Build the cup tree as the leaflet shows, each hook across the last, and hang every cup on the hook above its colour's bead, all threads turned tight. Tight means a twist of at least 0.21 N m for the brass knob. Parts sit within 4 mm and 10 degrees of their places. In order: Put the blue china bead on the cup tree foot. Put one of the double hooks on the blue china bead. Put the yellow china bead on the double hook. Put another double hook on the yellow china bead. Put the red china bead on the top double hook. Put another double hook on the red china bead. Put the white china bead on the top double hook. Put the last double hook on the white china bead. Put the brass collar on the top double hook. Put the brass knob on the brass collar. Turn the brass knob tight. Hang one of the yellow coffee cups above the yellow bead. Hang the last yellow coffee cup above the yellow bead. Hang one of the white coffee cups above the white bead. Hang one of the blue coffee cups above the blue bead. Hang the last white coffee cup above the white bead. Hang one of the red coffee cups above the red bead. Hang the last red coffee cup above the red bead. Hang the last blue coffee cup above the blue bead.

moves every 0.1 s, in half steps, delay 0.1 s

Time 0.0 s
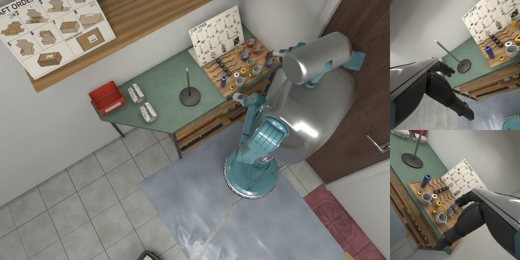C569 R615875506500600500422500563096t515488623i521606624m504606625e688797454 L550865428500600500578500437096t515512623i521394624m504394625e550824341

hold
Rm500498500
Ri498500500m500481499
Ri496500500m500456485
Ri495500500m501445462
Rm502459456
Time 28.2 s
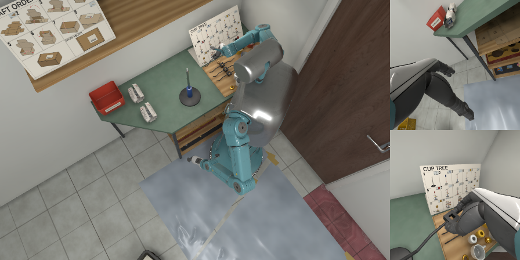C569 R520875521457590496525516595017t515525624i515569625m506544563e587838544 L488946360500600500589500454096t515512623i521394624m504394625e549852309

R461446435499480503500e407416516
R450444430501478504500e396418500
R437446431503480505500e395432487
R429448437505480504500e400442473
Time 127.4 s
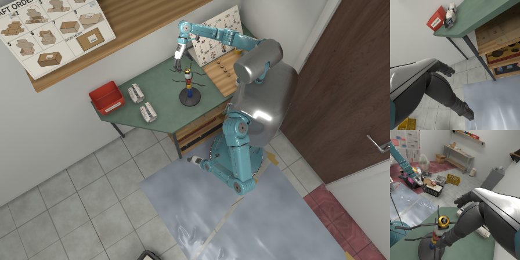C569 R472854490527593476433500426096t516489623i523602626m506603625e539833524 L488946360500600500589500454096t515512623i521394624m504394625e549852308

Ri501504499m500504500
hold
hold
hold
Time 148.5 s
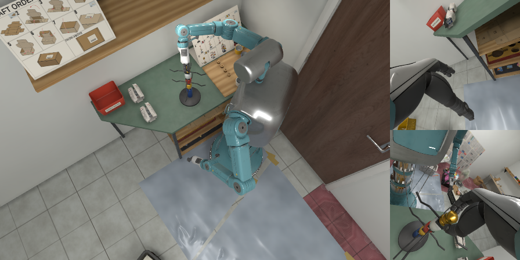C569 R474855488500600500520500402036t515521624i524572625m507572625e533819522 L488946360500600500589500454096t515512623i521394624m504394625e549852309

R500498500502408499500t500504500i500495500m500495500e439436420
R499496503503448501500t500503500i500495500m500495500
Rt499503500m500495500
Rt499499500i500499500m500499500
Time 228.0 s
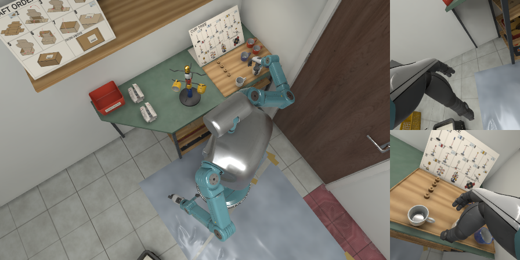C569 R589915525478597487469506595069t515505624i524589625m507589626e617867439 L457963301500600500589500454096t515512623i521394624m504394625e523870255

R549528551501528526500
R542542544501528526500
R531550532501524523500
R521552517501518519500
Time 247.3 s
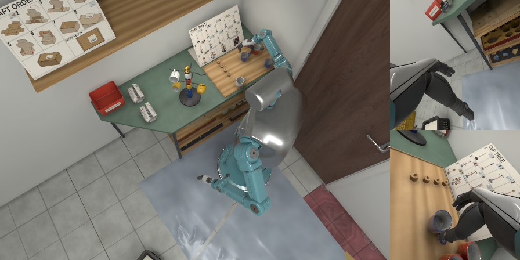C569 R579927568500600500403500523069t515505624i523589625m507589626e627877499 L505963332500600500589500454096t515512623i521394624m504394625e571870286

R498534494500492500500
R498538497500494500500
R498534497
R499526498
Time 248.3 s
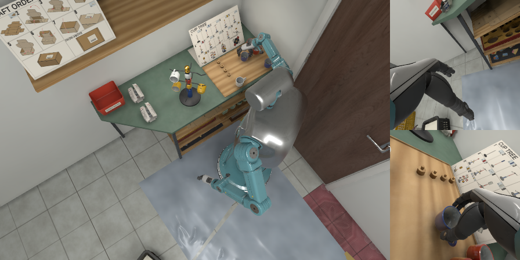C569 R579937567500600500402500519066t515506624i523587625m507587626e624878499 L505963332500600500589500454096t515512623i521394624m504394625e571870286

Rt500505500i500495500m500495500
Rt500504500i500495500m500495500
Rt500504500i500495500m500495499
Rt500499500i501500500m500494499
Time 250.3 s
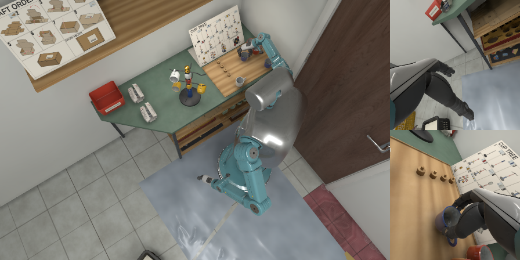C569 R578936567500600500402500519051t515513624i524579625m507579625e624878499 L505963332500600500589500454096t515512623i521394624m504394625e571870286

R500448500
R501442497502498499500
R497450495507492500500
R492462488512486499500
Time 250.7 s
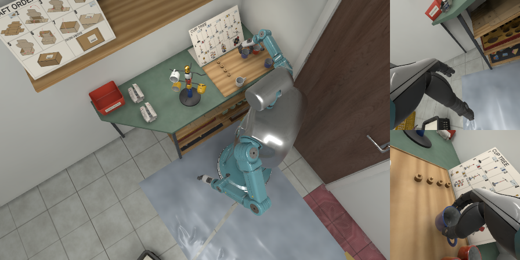C569 R578925567500600502401500516051t515513624i524579625m507579625e628877499 L505963332500600500589500454096t515512623i521394624m504394625e571870286

R481470472516480499500
R473472456521474498500
R463478441525472498500
R459484431525470498500
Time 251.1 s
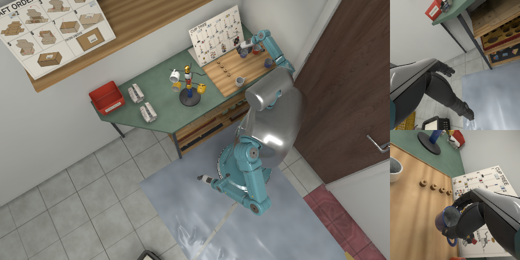C569 R573919559500599517400500499051t515513624i524579625m507579625e633879494 L505963332500600500589500454096t515512623i521394624m504394625e571870286

R455490422523470499500
R453492419523470499500e513522458
R452496414522468500500e510522457
R451498410522468500500
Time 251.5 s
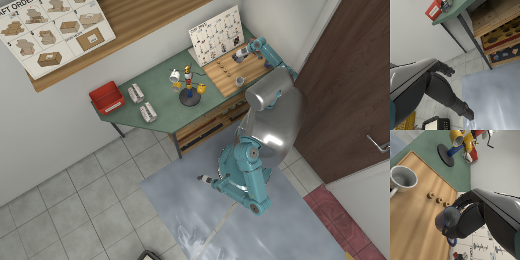C569 R563917543496594534403504478051t515513624i524579625m507579625e636884485 L505963332500600500589500454096t515512623i521394624m504394625e571870286

R453502409522468500500
R456504406523468502500
R458506405521468503500
R460508404521468503500e508514461
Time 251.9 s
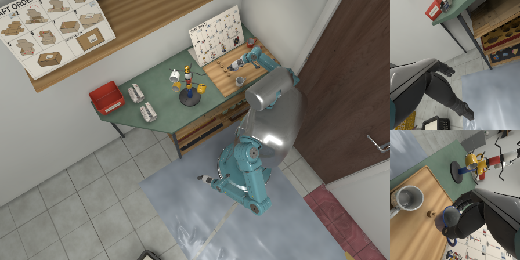C569 R553918524486587547410508457051t515513624i524579625m507579625e639886477 L505963332500600500589500454096t515512623i521394624m504394625e571870286

R462510405521468503500e508512461
R465510405521468503500e509510463
R466512407521468503500e507508467
R466514407519468504500e504508466
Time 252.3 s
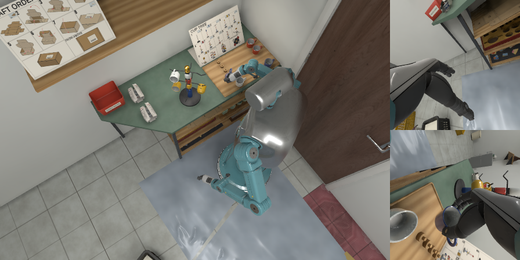C569 R545920504473579555422515440051t515513624i524579625m507579625e640889469 L505963332500600500589500454096t515512623i521394624m504394625e571870286

R467512409521466505500e503506469
R467512411521466505500e500506471
R465514413521468505500
R463514416519468507500
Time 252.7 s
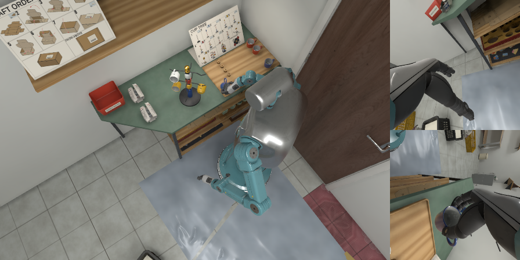C569 R538922485457569558437523426051t515513624i524579625m507579625e640890463 L505963332500600500589500454096t515512623i521394624m504394625e571870286

R461512420520468508500
R460510426522468507500e483512485
R456510431522468507500e475514488
R452510436520468508500e471514496
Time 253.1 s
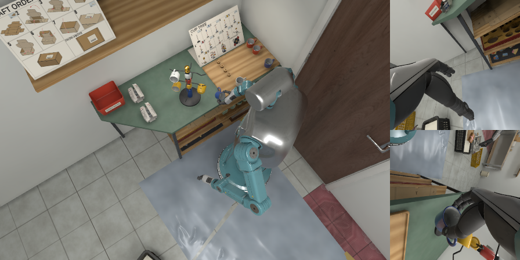C569 R528924469440557556454533417051t515513624i524579625m507579625e636893460 L505963332500600500589500454096t515512623i521394624m504394625e571870286

R448508441520468508500
R444506446521470510500
R439504452521470510500t500517498
R432502459521470510500
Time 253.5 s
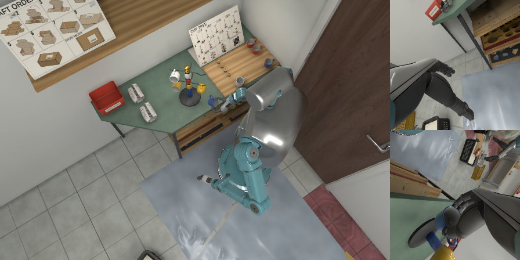C569 R516925457425544549470543415051t515513624i524579625m507579625e628896461 L505963332500600500589500454096t515512623i521394624m504394625e571870286

R426498468521470510500
R422496473522470512500e429510526
R420496481522470512500e424504530
R419494487524470510500e421498536
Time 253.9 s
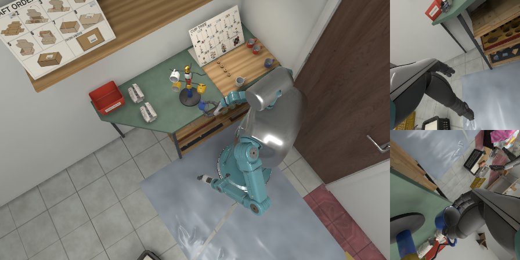C569 R499924451413531538484555418051t515513624i524579625m507579625e613898466 L505963332500600500589500454096t515512623i521394624m504394625e571870286

R417494495524470510500e418490543
R418494500521472510500e420484542
R430496506517476508500e431482537
R442496510514482507500e444482531
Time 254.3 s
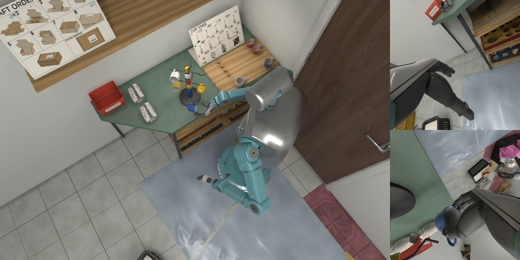C569 R482922450405520524495567426051t515513624i524579625m507579625e596895474 L505963332500600500589500454096t515512623i521394624m504394625e571870286

R458498513
R471500515
R485500510
hold
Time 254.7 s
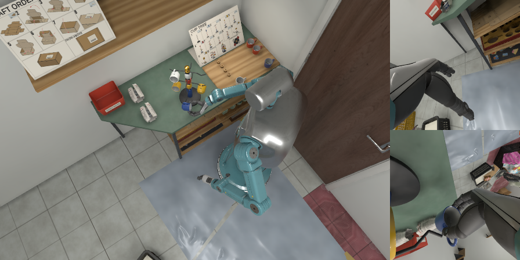C569 R475922453404517520497569428051t515513624i524579625m507579625e590893477 L505963332500600500589500454096t515512623i521394624m504394625e571870286

hold
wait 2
R501506509506500501500
R501512519508500502500
R503518527
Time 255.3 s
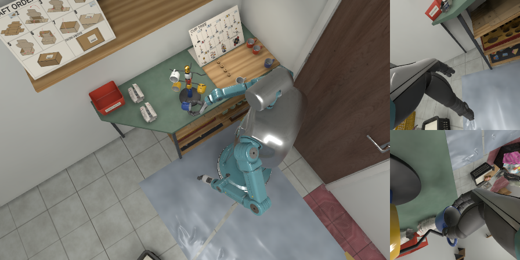C569 R476923454404516521497571430051t515513624i524579625m507579625e590893478 L505963332500600500589500454096t515512623i521394624m504394625e571870286

R504520531
R508522533
R507522532
R505520525
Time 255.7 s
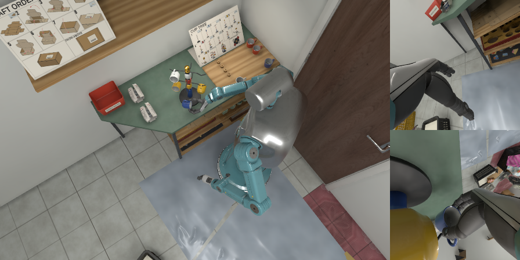C569 R477927460404516521496572430051t515513624i524579625m507579625e591891482 L505963332500600500589500454096t515512623i521394624m504394625e571870286

R505520521
R502518513
R501514509
R499508503
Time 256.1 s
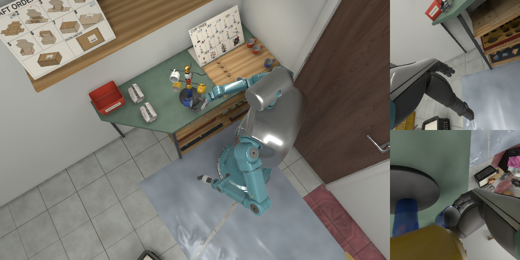C569 R477931464403516521496572430051t515513624i524579625m507579625e591890484 L505963332500600500589500454096t515512623i521394624m504394625e571870286

hold
hold
hold
Rt500509499i500496500m500496500
Rt500501500i500501500m500500501
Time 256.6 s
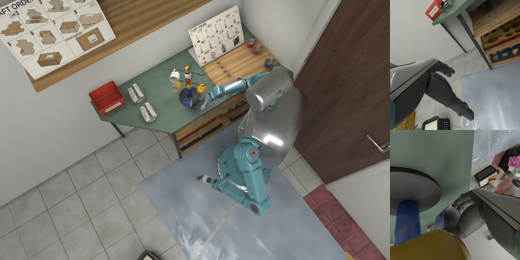C569 R477932464403515521496572430051t515512625i524579625m507579625e591890484 L505963332500600500589500454096t515512623i521394624m504394625e571870286

Rt500499500m500501500
Rt500499500i500502500m500502499
Rt500499500i500502500m500502499
Rt500498500i500503500m500503500
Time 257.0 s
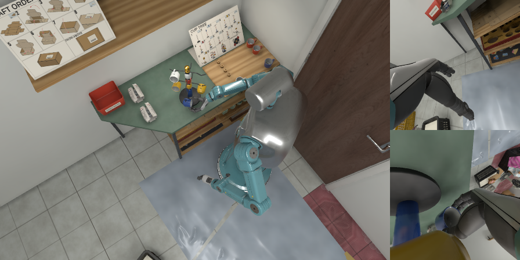C569 R477932464404516521496572430056t515510625i524581625m507581625e591890484 L505963332500600500589500454096t515512623i521394624m504394625e571870286

Rt500497500i500503500m500503500
Rt500498500i500503500m500503500
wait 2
R509498499t500496500i500505500m500505500
R524496496
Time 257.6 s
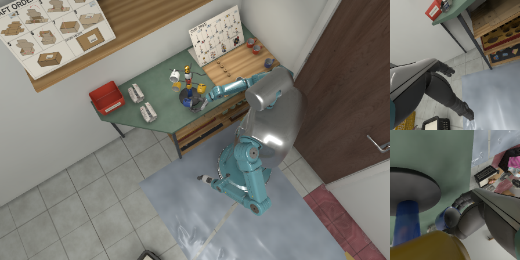C569 R477932464403516521496572430062t515508625i524585625m507585625e592890484 L505963332500600500589500454096t515512623i521394624m504394625e571870286

R540494492
R550490488
R552488484501502497500t501500500e552512487
R552486477498504489500t500501500e545512482
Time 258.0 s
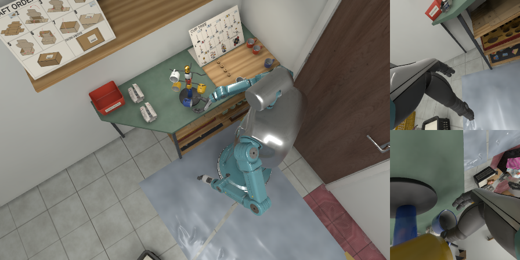C569 R486930462404516521497572430070t515504625i524589625m507589625e601892483 L505963332500600500589500454096t515512623i521394624m504394625e571870286

R558484468495506482500e540510478
R573484458492508474500e542510477
R586486464490510468500e544506483
R592486486488512465500e544496501
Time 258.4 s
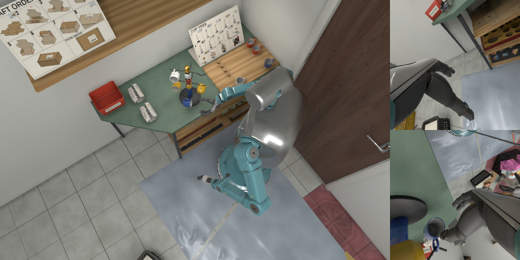C569 R500928455408531524504569427069t515505625i524589625m507589625e610893479 L505963332500600500589500454096t515512623i521394624m504394625e571870286

R592486518485510464500i500499500e542482527
R589486546482510466500e543468550
R583488567482508466500e542456566
R578488580480506467500e541444571
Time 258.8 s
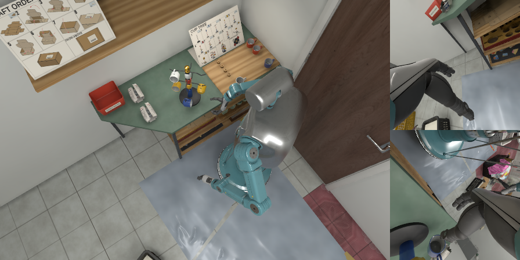C569 R520926460421555526514558420069t515505625i524589625m507589625e620887488 L505963332500600500589500454096t515512623i521394624m504394625e571870286

R575488587480506470500e541436571
R572488589481504472500e540430567
R572490589481504472500e537430559
R572492589481504472500e533430550
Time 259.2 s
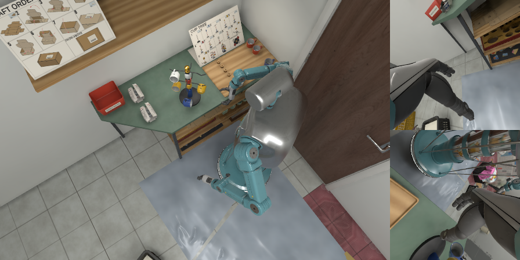C569 R536924478436574520523543413069t515505625i524588625m507589625e628873502 L505963332500600500589500454096t515512623i521394624m504394625e571870286

R572494589479502473500e530434540
R572494589479502473500
R572498586479502473500
R573500583478502471500
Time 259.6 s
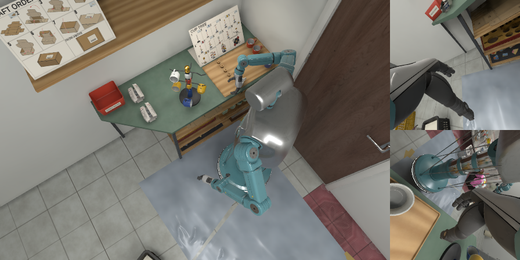C569 R552923496452587509528525407069t515505625i524588625m507589625e634861509 L505963332500600500589500454096t515512623i521394624m504394625e571870286

R564504573480502470500
R551510557482500473500
R533514538485500478500
R519514521490500485500
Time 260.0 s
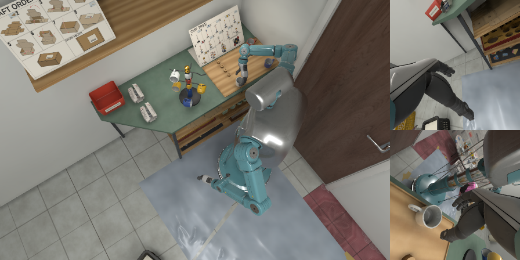C569 R565925510470595496530505405069t515505625i524588625m507589625e631859512 L505963332500600500589500454096t515512623i521394624m504394625e571870286

R508510509494500492500
hold
hold
hold
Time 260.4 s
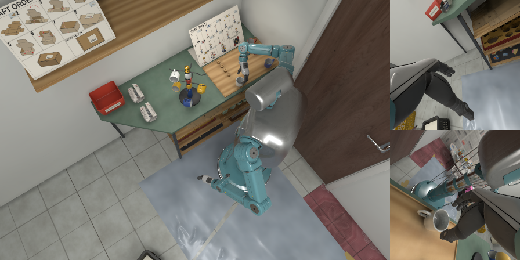C569 R567926511475596492530500405069t515505625i524588625m507589625e629860512 L505963332500600500589500454096t515512623i521394624m504394625e571870286

hold
R497514499501500497500
R497528499
R497538499
R498542501
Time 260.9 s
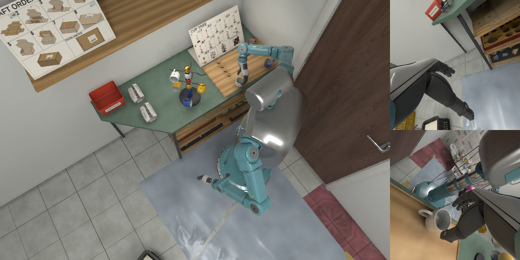C569 R566930511476597492530500405069t515505625i524588625m507589625e627863511 L505963332500600500589500454096t515512623i521394624m504394625e571870286

R499538498
R500530500
R500516500
hold
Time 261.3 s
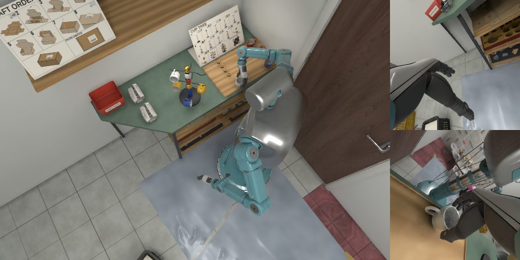C569 R566937511476597492530500405069t515505625i524588625m507589625e625866509 L505963332500600500589500454096t515512623i521394624m504394625e571870286

hold
R500500500t500502500i500497500m500497500
Rt500504500i500495500m500495500
Rt500504500i500495500m500495500
Rt500504500i500495500m500495500
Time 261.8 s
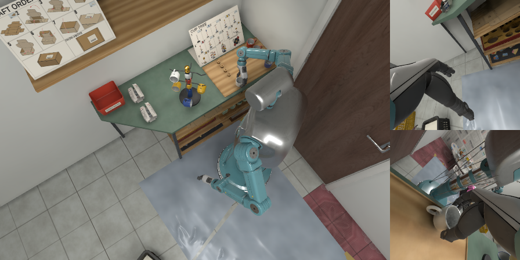C569 R566938511476597492530500405063t515507625i524585625m507586625e625866509 L505963332500600500589500454096t515512623i521394624m504394625e571870286

Rt500504500i500495500m500495500
Rt500504500i500495500m500495500
Rt500504500i500495500m500495500
Rt500499500i499500500m500495500
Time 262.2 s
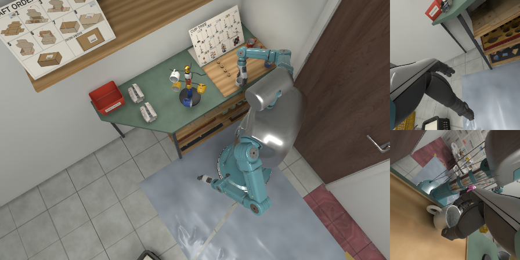C569 R566938511476597492530500405054t515511625i524580625m507580625e625866509 L505963332500600500589500454096t515512623i521394624m504394625e571870286

Rm500495500
Rt500506500i500497500m500499500
Rt501514499i500494499m500497499
Rt501519498i500491499m500495498
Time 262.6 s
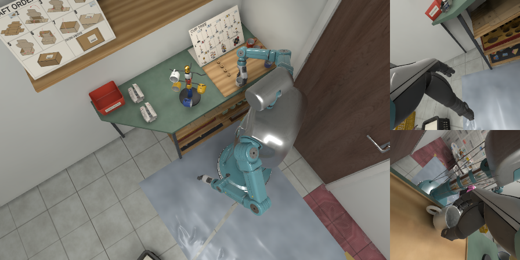C569 R566938511476597492530500405053t515510625i524579625m507578625e625866509 L505963332500600500589500454096t515512623i521394624m504394625e571870286

Rt501517498i499492499m500494498
Rt501517498i499490499m500492498
hold
hold
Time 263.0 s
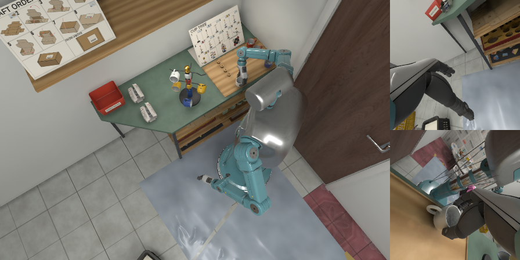C569 R566938511476597492530500405050t515512625i524578625m507577625e625866509 L505963332500600500589500454096t515512623i521394624m504394625e571870286

R500482500
R500464500
R500448500
R500442500
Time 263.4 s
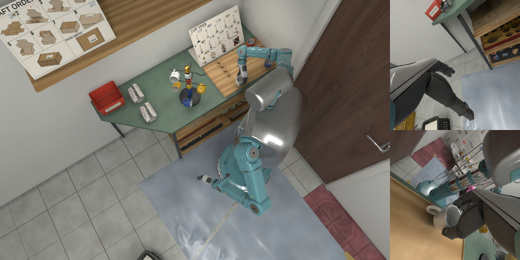C569 R566931511476597493530500405050t515512625i524578625m507577625e627863510 L505963332500600500589500454096t515512623i521394624m504394625e571870286

R498446501497508495500
R496456501491516490500
R490462499487524485500
R486464497485528481500
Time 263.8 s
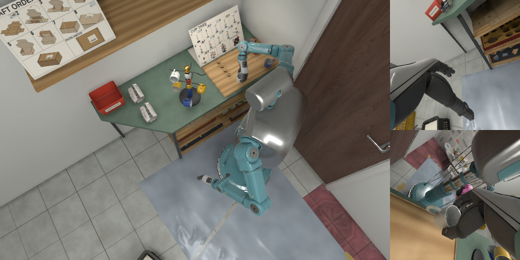C569 R565921511482598490520494402050t515512625i524578625m507577625e628860512 L505963332500600500589500454096t515512623i521394624m504394625e571870286

R484466494485530481500
R481470493484532480500
R479472495484532480500
R478474493485530481500
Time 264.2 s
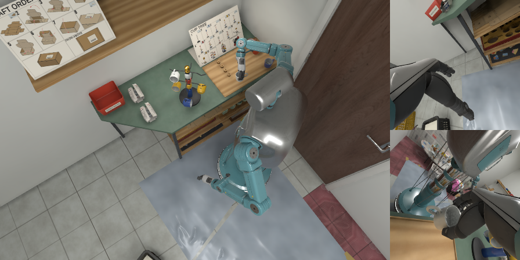C569 R562915510493598482496481402050t515512625i524578625m507577625e624860513 L505963332500600500589500454096t515512623i521394624m504394625e571870286

R478478493485530481500
R476480492484530480500
R477480494484530480500
R477480494485530481500
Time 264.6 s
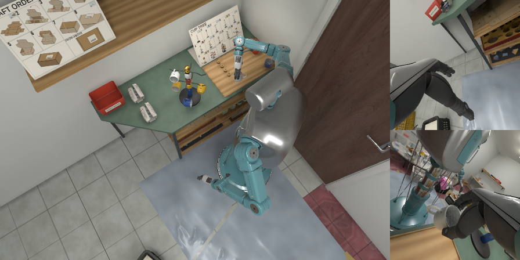C569 R557910508502596471472473408050t515512625i524578625m507577625e621862513 L505963332500600500589500454096t515512623i521394624m504394625e571870286

R477482494485530481500
R476482492482530481500
R476482492482530481500
R477482494484530480500
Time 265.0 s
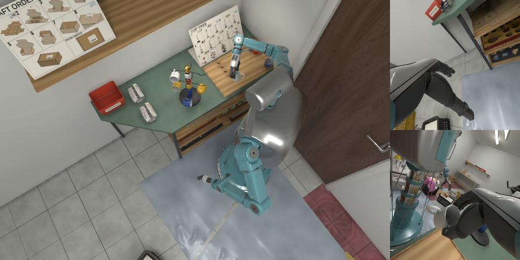C569 R553906506508591459448468420050t515512625i524578625m507577625e619863513 L505963332500600500589500454096t515512623i521394624m504394625e571870286

R477482494484530480500
R476482492482530481500
R476482492482530481500
R473480492484528480500
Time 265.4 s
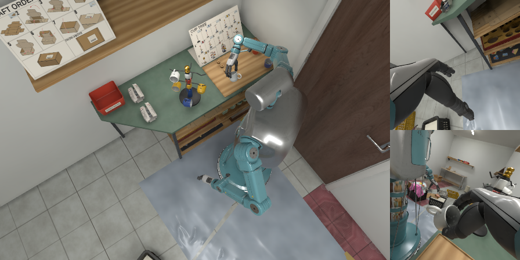C569 R548902504510584446428469438050t515512625i524578625m507577625e618864513 L505963332500600500589500454096t515512623i521394624m504394625e571870286

R473478492484528480500
R472478490482528481500
R469478490481530479500
R466476489483528478500e501492504
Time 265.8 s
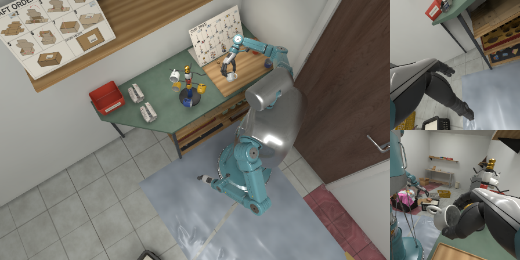C569 R542897501510574434413475458050t515512625i524578625m507577625e618864513 L505963332500600500589500454096t515512623i521394624m504394625e571870286

R465474487483528478500
R464472486483528478500
R460472484483528478500
R454468482483528478500
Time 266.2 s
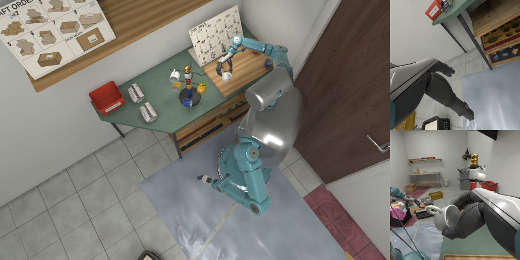C569 R534891498507564424403486479050t515512625i524578625m507577625e618862514 L505963332500600500589500454096t515512623i521394624m504394625e571870286

R451466480483528478500
R449464479483528478500
R447462478483528478500
R446460476482528476500
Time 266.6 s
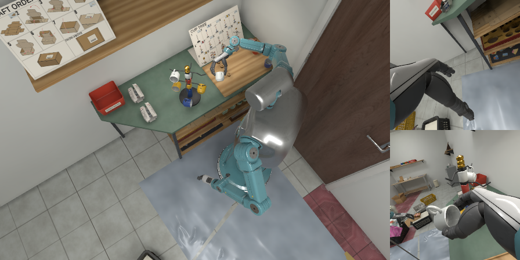C569 R523883493501554416400501499050t515512625i524578625m507577625e615861515 L505963332500600500589500454096t515512623i521394624m504394625e571870286

R443462476482528476500
R444464477483526478500
R453472481487524480500
R464480486489520483500
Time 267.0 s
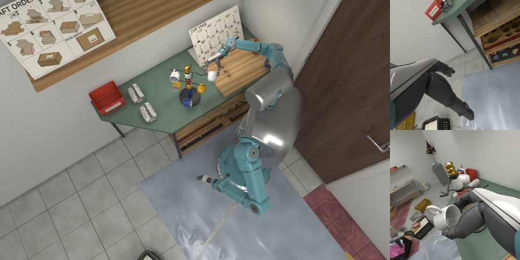C569 R511876488493544410403518516050t515512625i524578625m507577625e609860516 L505963332500600500589500454096t515512623i521394624m504394625e571870286

R473488492491516487500
R481494496494510492500
R490496499
R497500499t503517498i498490499m500493499
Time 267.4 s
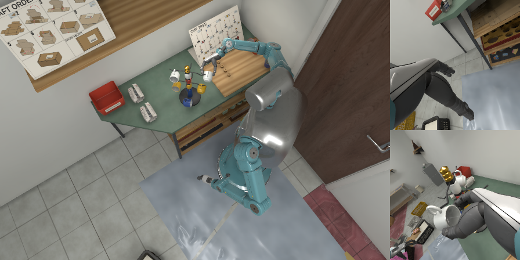C569 R507874487489541409406526523050t515512625i524578625m507577625e607859516 L505963332500600500589500454096t515512623i521394624m504394625e571870286

hold
hold
R498502501493500500500
R498506504487500502500
